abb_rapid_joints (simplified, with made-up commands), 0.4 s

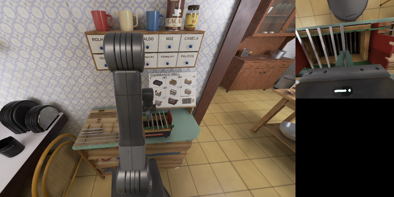R joints 12 28 107 0 45 -2, 417 -141 163, 0 0 -100, 16 99 0, 7. Torso joints 494. Base. Camera -85 -21 749, 77 -18 -61, -23 -97 0
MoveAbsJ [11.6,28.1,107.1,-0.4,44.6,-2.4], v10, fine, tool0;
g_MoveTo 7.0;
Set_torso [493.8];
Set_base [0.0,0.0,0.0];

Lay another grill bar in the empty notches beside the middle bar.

MoveAbsJ [11.6,28.9,107.1,-0.4,43.8,-2.4], v10, fine, tool0;
g_MoveTo 0.0;
Set_base [0.1,0.2,0.0];
